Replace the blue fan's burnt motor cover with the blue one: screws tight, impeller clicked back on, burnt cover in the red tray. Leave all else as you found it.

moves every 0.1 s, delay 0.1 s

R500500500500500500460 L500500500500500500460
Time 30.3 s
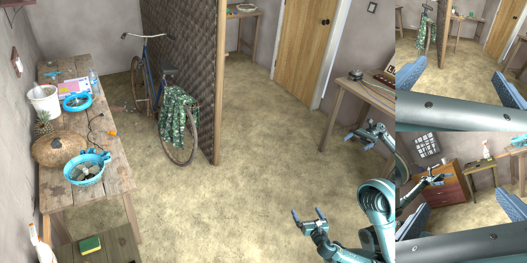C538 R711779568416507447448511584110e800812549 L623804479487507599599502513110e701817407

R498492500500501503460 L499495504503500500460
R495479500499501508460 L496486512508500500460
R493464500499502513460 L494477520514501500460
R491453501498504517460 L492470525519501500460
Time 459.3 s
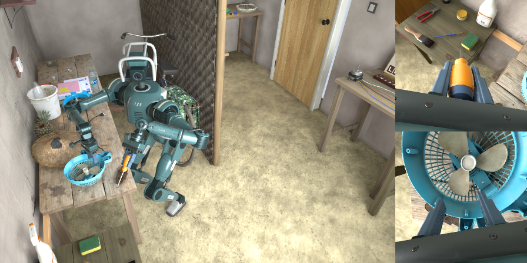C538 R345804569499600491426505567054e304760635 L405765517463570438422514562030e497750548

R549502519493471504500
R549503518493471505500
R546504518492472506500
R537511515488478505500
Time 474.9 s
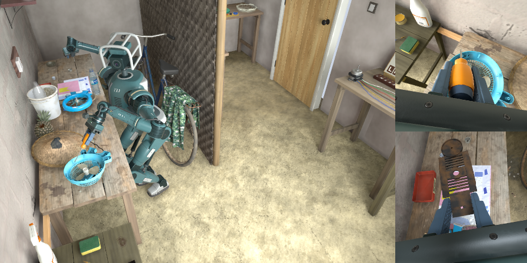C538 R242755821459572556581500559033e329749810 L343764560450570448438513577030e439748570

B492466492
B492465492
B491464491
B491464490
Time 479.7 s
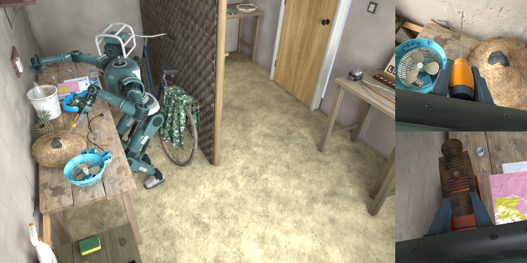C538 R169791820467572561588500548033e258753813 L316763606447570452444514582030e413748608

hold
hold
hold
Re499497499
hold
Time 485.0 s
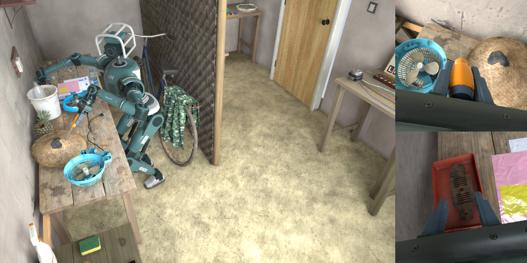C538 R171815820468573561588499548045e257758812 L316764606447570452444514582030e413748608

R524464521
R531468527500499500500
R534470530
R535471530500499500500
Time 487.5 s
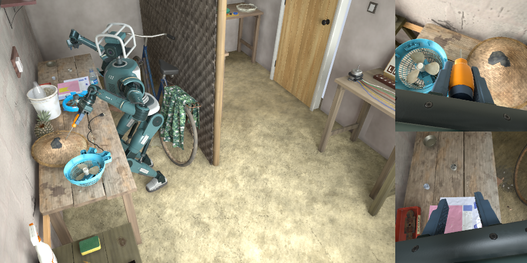C538 R234759868464572559585499553045e310766852 L317763605447570452444514582030e414748607

B501525500
B501529500
B501532500
B501535500
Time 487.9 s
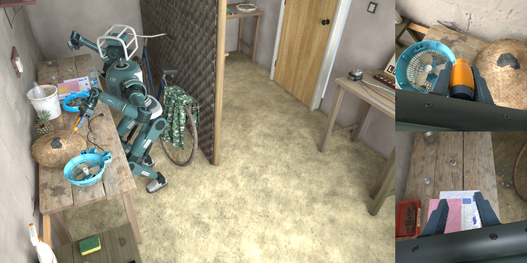C538 R239759859464572559585499553045e315766843 L322763596447570452444514582030e419748598

B501536501
B501536501
B501535500
B501534500
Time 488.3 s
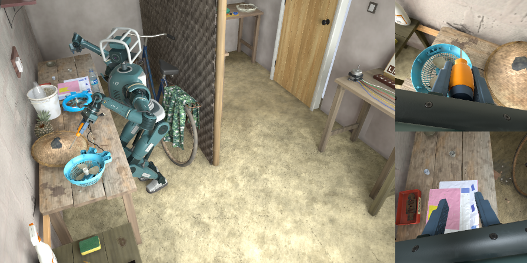C538 R246759846464572559585499553045e322766830 L330764582447570452444513582030e427748585

B501531500
B501527500
B501522500
B501517500
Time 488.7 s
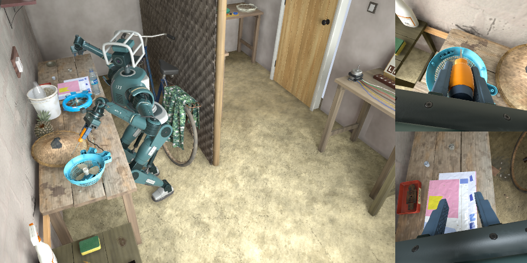C538 R253759834464572559585499553045e329766818 L337764571447570452444513582030e434748573

B500512500
B500506500
B499504500
B496507500
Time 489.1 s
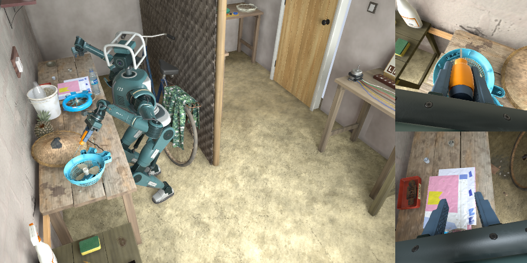C538 R256759829464572559585499553045e332766813 L340764566447570452444513582030e436748568

B492515500
B489523500
B486528500
B484532500
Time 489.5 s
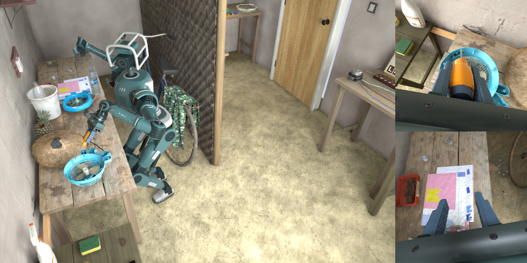C538 R261759826464572559585499553045e337766810 L345763563447570452444514582030e442748565

B484533500
B484532500
B485529500
B488524500
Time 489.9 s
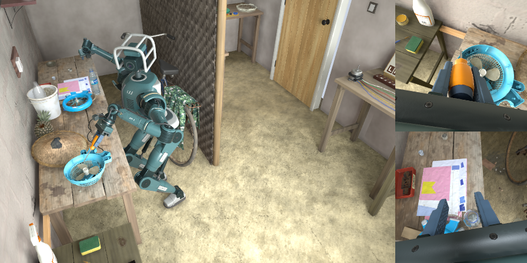C538 R274759818464572559585499553045e351766802 L358764554447570452444513582030e455748557

B491518500
B495511500
hold
hold
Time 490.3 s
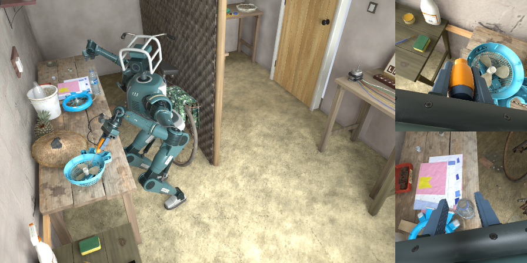C538 R283759813464572559585499553045e359766797 L366764550447570452444513582030e463748552

hold
hold
hold
hold
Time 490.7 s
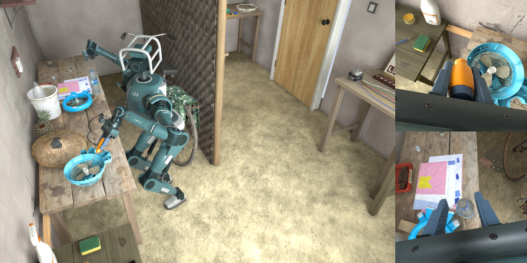C538 R282759813464572559585499553045e358766797 L366764550447570452444514582030e463748552

L489500508498503499500
L476500518496507497500
L465500527495511496500
L460499533494513496500
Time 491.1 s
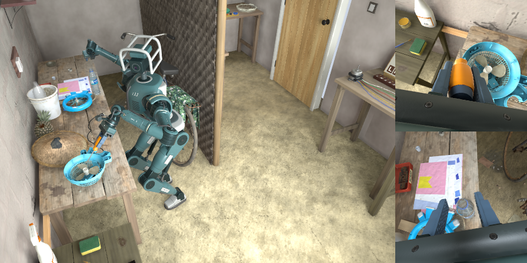C538 R282759813464572559585499553045e358766797 L359764555446569453450518585030e457746550

L459499538494514497500
L460500541495515498500e454483500
L463500544497515499500
L467499547498514500500
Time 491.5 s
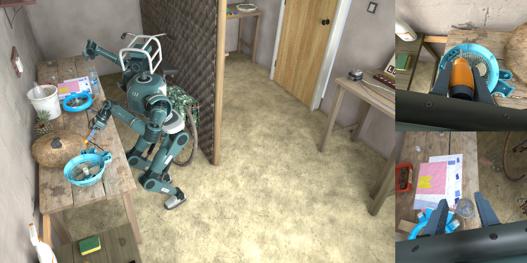C538 R282759813464572559585499553045e358766797 L342764572439568460470527591030e437739549

L472500550500514500500
L475500552501514501500
L479501553502514502500
L482503555502514502500e467493511
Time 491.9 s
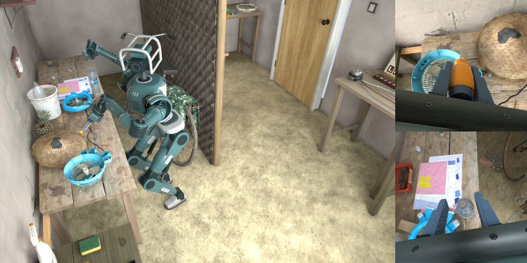C538 R282759813464572559585499553045e358766797 L331764593432568473489527596030e420735552

L486507556503513502500e468495512
L489512555504512503500e469500512
L492516554505511503500
L494520553506511503500
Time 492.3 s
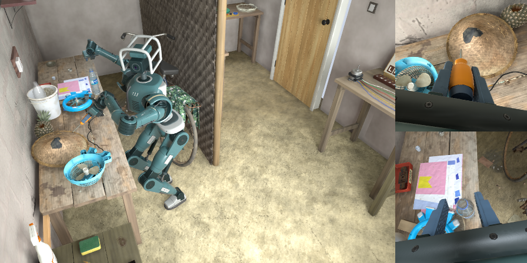C538 R282759813464572559585499553045e358766797 L325768617426566489506523597030e405733557

L497523552506510503500
L499526551506510503500
L501528550507509504500
L502530547508508504500
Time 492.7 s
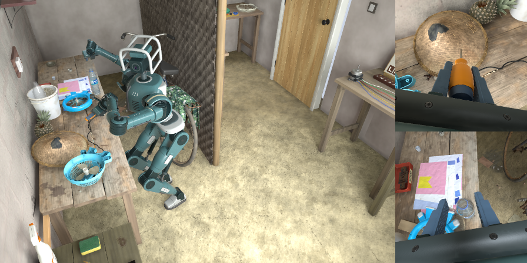C538 R282759813464572559585499553045e358766797 L324778640423563506520515597030e392738564

L504532545507508503500
L505533544507508503500
L506534540507506503500
L507535533506505502500
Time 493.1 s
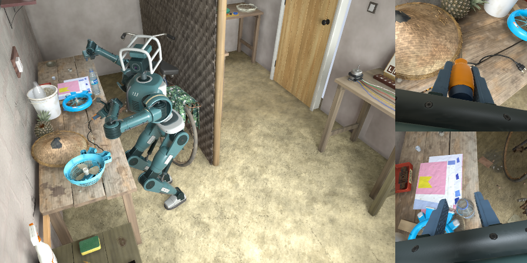C538 R282759813464572559585499553045e358766797 L327794661421557523531504595030e378755574

L507534526504504502500
L507533520502503501500
L507531515
L507530512501501500500
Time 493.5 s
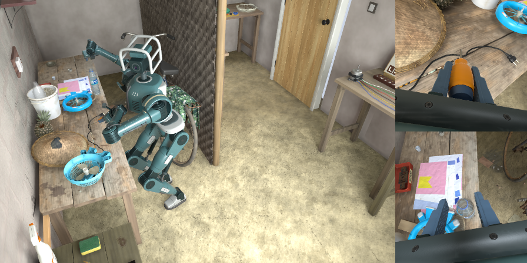C538 R282759813464572559585499553045e358766797 L330807670422555529535501593030e375765579

L507529509
L507527506
L506522504
L504517504
